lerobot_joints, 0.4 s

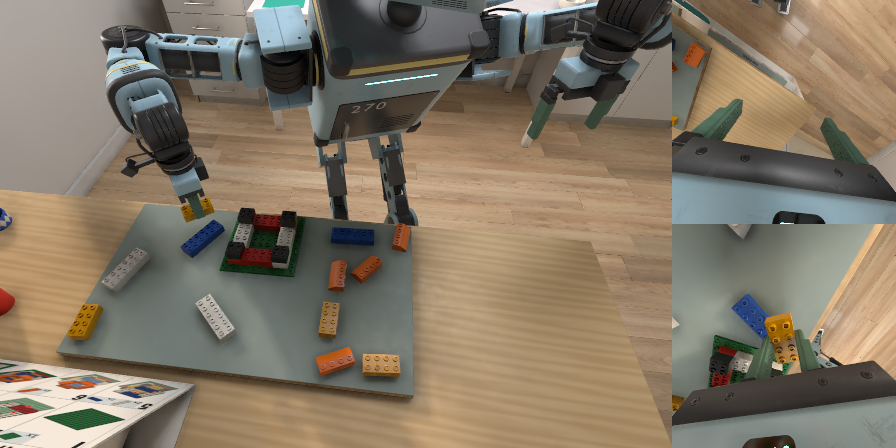R joints 108 110 -74 130 95 -90 -84, 295 -496 88, 1 -1 -100, -97 -26 0, 30. L joints 150 44 -86 106 117 -106 66, 448 205 280, 0 0 -100, 0 100 0, 110. Torso joints 334. Base. Camera 889 -331 683, -61 15 -77, 24 97 0
{"right_j1.pos": 108.4, "right_j2.pos": 109.6, "right_j3.pos": -73.6, "right_j4.pos": 129.6, "right_j5.pos": 95.3, "right_j6.pos": -89.7, "right_j7.pos": -84.2, "right_grip.pos": 28, "left_j1.pos": 150.2, "left_j2.pos": 43.9, "left_j3.pos": -86.5, "left_j4.pos": 105.6, "left_j5.pos": 116.6, "left_j6.pos": -106.0, "left_j7.pos": 66.1, "left_grip.pos": 100, "t1.pos": 334.1, "forward.pos": 0.0, "left.pos": 0.0, "turn_left.pos": 0.0}

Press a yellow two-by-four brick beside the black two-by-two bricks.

{"right_j1.pos": 108.0, "right_j2.pos": 98.2, "right_j3.pos": -68.1, "right_j4.pos": 136.4, "right_j5.pos": 97.3, "right_j6.pos": -94.0, "right_j7.pos": -49.1, "right_grip.pos": 19, "left_j1.pos": 150.2, "left_j2.pos": 43.9, "left_j3.pos": -86.5, "left_j4.pos": 105.5, "left_j5.pos": 116.6, "left_j6.pos": -106.0, "left_j7.pos": 66.1, "left_grip.pos": 100, "t1.pos": 333.5, "forward.pos": -0.1, "left.pos": -0.1, "turn_left.pos": 0.0}
